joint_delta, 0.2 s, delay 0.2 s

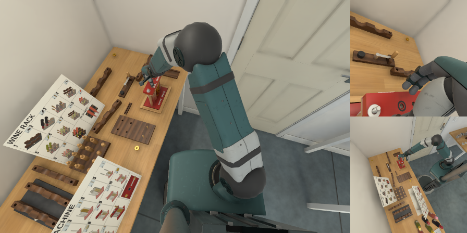R joints -34 44 100 -2 0, 560 359 227, 1 0 -100, 83 56 1, 46, tips 15 16 125, 23 77 126, 6 78 125. Torso joints 798. Base. Head 4 64. Camera 2 177 929, 44 3 -90, 6 -100 0

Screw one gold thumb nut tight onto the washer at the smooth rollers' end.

R421445633424501494t500504500i500498500m500498500 B500500500
